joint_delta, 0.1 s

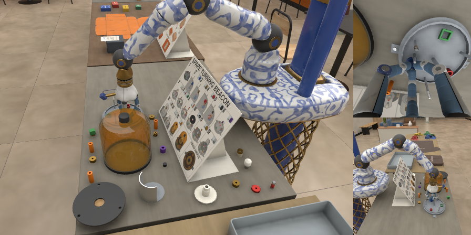R joints -5 58 -13 81 17 43 92, 605 -25 47, 0 1 -100, -28 -96 -1, 7, tips 0 -11 145, 10 6 145, -10 6 145. Torso joints 581. Base. Camera 634 894 722, -20 -77 -60, -97 22 4

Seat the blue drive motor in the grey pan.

R499504497492500510506544t500476502i517511501m480511502 B500500500
